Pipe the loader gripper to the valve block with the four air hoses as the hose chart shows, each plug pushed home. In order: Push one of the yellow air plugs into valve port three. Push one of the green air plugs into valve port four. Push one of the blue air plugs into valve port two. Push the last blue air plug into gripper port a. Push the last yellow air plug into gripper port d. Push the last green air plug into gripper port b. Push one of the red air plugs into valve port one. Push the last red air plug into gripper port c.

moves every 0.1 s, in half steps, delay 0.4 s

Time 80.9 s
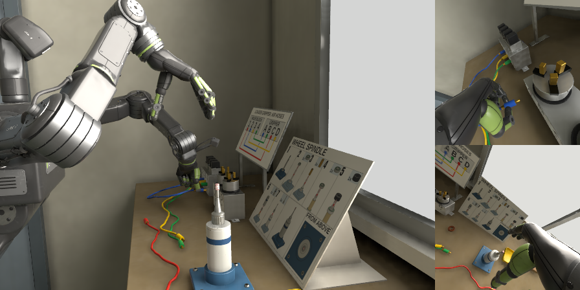C508 R478511446500600500598500520096t515488623i521606624m504606625r487607622l472604602e439512385 L477590563520598498524493403001t517466606i519443608m506456563r490458556l478458551e423510587

hold
hold
hold
L507498505501498488500
L514500508502496477500
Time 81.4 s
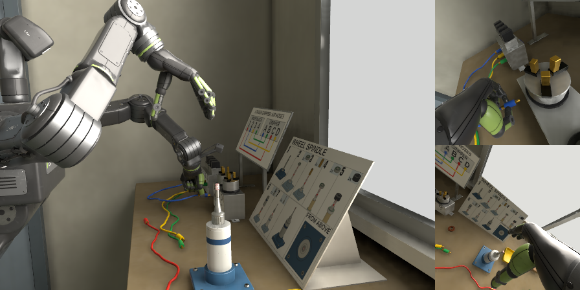C508 R477511446500600500598500520096t515488623i521606624m504606625r487607622l472604602e438512385 L480595565520598499524494403002t517466606i519443608m506455563r490457556l478458551e425514586

L514500508503498482500
L511498505
L512498504501500498500
L512498504
L512496504
hold
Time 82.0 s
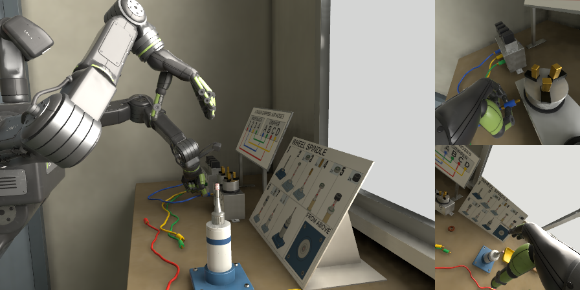C508 R477511446500600500598500520096t515488623i521606624m504606625r487607622l472604602e438512385 L483595566530595500525492403002t517466606i519443608m506455563r490457556l478458551e424514586

hold
hold
L497496500t504490495
L488496499
L480498498e498492503
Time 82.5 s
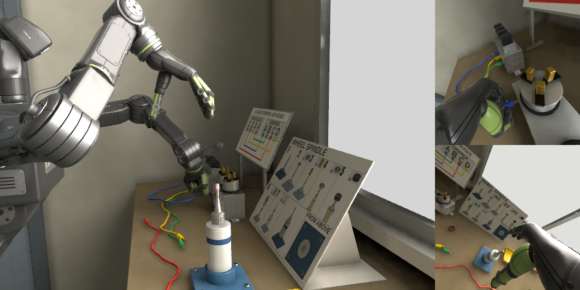C508 R477510446500600500598499520096t515488623i521606624m504606625r487607622l472604602e439512385 L484595566531595501525493403002t515465606i518443608m506455563r490457556l478458551e425515585

L477498498e498492503
L484496498
hold
hold
L497498500
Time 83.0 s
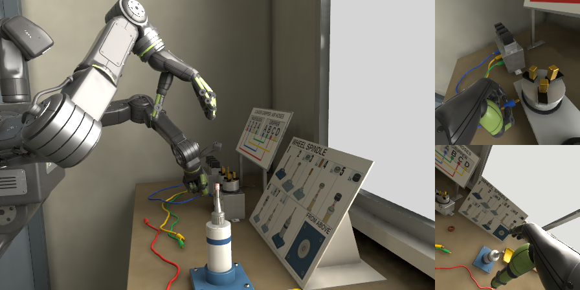C508 R478511446500600500598500520096t515488623i521606624m504606625r487607622l472604602e439512385 L483595566531595501525493403002t517466606i519443608m506455563r490457556l478458551e425514586

L497498500500502500500
L503498502499504504500
L509498501499504509500
L512498501498504506500
L510498502
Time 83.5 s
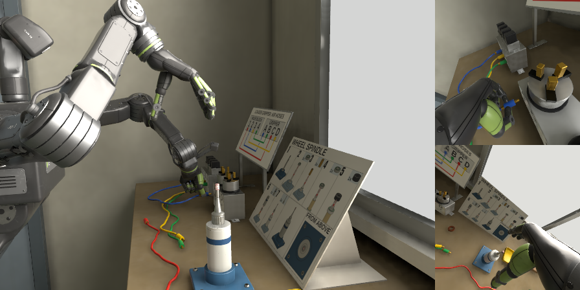C508 R478511446500600500598500520096t515488623i521606624m504606625r487607622l472604602e438512385 L481595565531595501525493403002t517466606i519443608m506455563r490457556l478458551e424513587

L511498505500500500500
L512498504
L509498504
hold
hold
